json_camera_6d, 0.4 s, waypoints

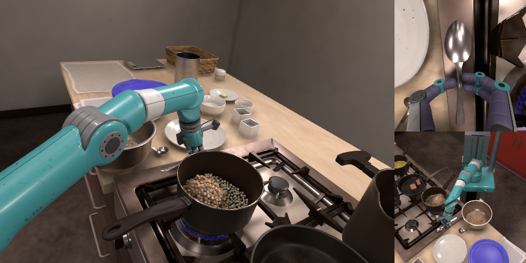R -7 87 775, 9 79 61, 49 50 -72, 8, tips 0 -13 108, 10 10 109, -10 10 109. Camera 1402, 12 -85 -51
{"arm": {"position": [-0.007, 0.087, 0.775], "rotation": [0.869, -0.360, 0.339, 0.487, 0.497, -0.718], "gripper": 0.008, "thumb": [0.000, -0.013, 0.108], "index": [0.010, 0.010, 0.109], "middle": [-0.010, 0.010, 0.109]}}

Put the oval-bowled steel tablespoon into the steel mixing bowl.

{"arm": {"position": [-0.007, 0.087, 0.775], "rotation": [0.869, -0.361, 0.339, 0.486, 0.498, -0.718], "gripper": 0.019, "thumb": [0.000, -0.018, 0.108], "index": [0.010, 0.016, 0.109], "middle": [-0.010, 0.016, 0.109]}}
